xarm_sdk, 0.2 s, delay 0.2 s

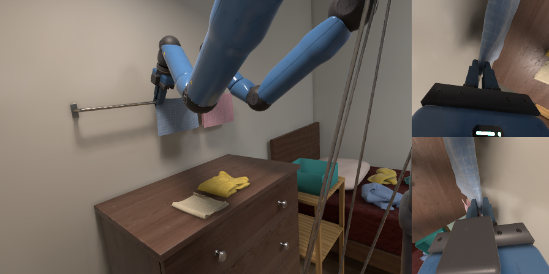R 726 -208 556, 53 0 -85, 85 0 53, 14. L 727 -6 557, 54 0 -84, -84 0 -54, 14. Base. Camera -98 546 558, 71 -69 -18, -71 -70 -10
right.set_servo_cartesian([726.1, -208.0, 555.8, 147.8, 0.0, 89.8])
right.set_gripper_position(128)
left.set_servo_cartesian([726.6, -5.9, 557.0, -147.4, -0.2, -90.0])
left.set_gripper_position(128)
base.move(0.0, 0.0, 0.0)

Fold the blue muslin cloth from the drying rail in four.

right.set_servo_cartesian([724.2, -208.0, 560.2, 147.1, 0.0, 89.8])
right.set_gripper_position(102)
left.set_servo_cartesian([724.8, -6.0, 561.8, -147.1, -0.3, -89.8])
left.set_gripper_position(104)
